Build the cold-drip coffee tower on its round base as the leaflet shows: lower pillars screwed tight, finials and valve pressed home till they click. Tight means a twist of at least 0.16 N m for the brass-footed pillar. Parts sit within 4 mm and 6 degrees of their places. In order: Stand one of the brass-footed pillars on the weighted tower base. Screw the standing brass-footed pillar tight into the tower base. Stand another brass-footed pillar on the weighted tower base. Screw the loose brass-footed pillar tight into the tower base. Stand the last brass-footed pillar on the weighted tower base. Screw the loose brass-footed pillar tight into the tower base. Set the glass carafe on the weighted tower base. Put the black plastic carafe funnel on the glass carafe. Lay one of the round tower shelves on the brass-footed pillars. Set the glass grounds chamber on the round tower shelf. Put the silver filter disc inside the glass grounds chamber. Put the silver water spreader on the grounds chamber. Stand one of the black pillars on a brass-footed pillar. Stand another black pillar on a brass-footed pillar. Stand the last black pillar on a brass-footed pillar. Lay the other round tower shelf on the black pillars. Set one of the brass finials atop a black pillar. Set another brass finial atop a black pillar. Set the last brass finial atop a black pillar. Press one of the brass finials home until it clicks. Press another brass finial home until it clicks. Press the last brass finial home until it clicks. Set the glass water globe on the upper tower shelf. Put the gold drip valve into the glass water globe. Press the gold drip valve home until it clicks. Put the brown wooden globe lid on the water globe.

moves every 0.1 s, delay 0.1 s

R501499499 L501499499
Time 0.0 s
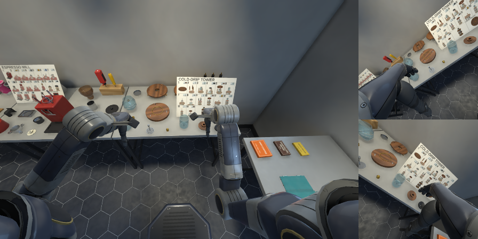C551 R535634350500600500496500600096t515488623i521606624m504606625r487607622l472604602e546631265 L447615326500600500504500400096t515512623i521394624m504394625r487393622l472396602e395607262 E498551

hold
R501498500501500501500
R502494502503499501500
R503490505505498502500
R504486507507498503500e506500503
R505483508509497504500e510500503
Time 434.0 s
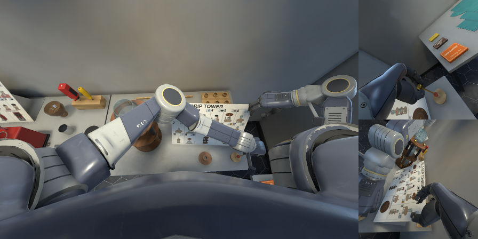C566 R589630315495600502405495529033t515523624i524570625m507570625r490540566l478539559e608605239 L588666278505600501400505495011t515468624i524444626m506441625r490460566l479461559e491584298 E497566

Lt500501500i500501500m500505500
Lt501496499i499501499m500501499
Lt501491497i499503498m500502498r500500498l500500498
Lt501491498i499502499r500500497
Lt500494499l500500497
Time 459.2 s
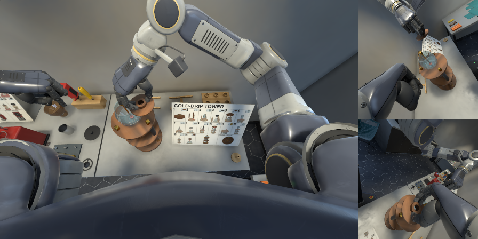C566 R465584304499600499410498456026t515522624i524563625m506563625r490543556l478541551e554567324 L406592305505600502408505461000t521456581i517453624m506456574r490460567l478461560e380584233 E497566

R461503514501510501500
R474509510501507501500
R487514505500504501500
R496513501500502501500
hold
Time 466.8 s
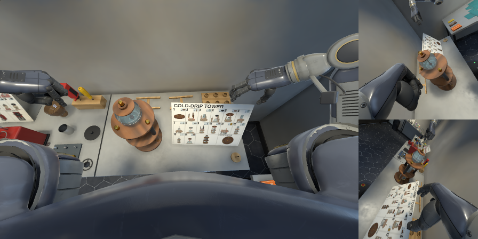C566 R568601314495600501402495521080t515499624i524594625m506595626r490540566l479539560e617595253 L405592305505600502408505461000t521456581i517453624m506456574r490460567l478461560e380584234 E497566

R552515501500506500500e498504478
R544515501500505500500e498503485
R532514501500504499500
R520512500
R509507499500501499500
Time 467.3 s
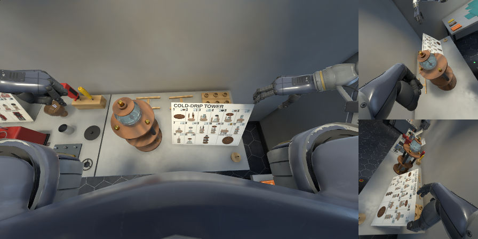C566 R588608315495600502404494529080t515499624i524594625m506595626r490540566l479539560e616597245 L405592305505600502408505461000t521456581i517453624m506456574r490460567l478461560e380584234 E497566

hold
hold
R500499499500500500500
hold
R500500499
Lt500500507i499491502m500500504
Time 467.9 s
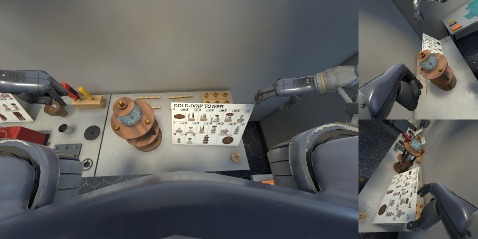C566 R590609315495600501405495529080t515499624i524594625m506595626r490540566l479539560e616597244 L405592305505600502408505461000t521456581i517453624m506456574r490460567l478461560e380584234 E497566

Lt498508529i498472505m499499521r500501513l500502505
Lt496532543i500455503m498478542r499492537l500500526
Lt495551535i502451498m498445545r498456554l497475546
Li503469497m499446530r498439543l493441540
Lt498529501i502481496m500462510r499447519l494439519
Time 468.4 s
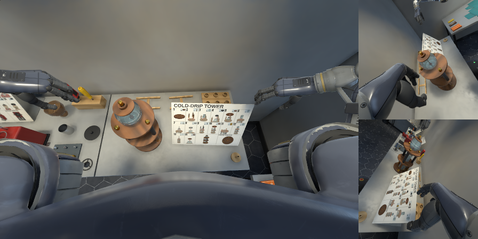C566 R590609315495600501405495529080t515499624i524594625m506595626r490540566l479539560e616597244 L405592305505600502408505461076t516499625i518404627m504413625r488426622l474440606e380584234 E497566

Lt499513497i503490497m500481500r500469500l497457497
Lt500507498r500486497l500485494
Lt500503499l500493496
hold
Lr500499500
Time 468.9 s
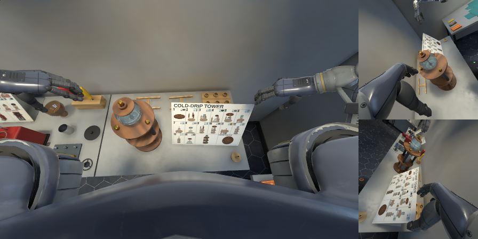C566 R590609315495600501405495529080t515499624i524594625m506595626r490540566l479539560e615597245 L405592305505600502408505461096t515512623i521398625m504394625r488393621l472397603e380584234 E497566

hold
Ll501500500
hold
hold
hold
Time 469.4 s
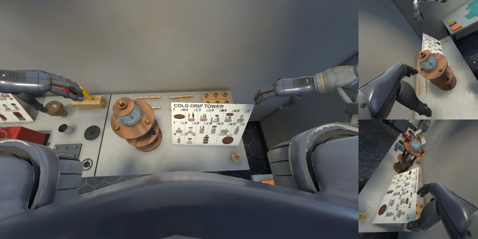C566 R590609315495600501405495529080t515499624i524594625m506595626r490540566l479539560e615597245 L405592305505600502408505461096t515512623i521398625m504394625r488393621l472396602e380584234 E497566

hold
hold
